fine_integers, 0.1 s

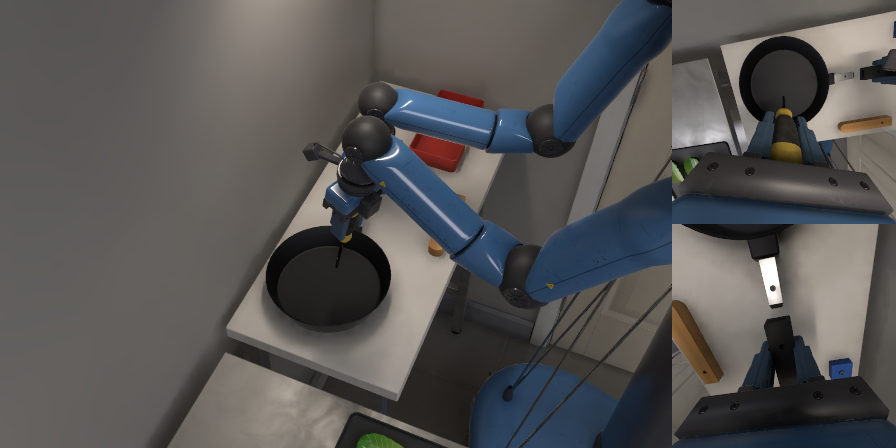R 519 -240 65, 0 -2 -100, 96 -28 1, 30. L 548 8 222, 15 -7 -99, -60 -80 -3, 30. Camera 429 885 1279, 10 -64 -77, -99 -13 -2
51897,-24013,6478,24988,18807,-146,2966,54795,826,22160,29510,-9790,2663,2979

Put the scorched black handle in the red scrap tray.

51856,-24029,6776,24980,18803,-153,1977,54762,850,22171,29508,-9790,2670,2000
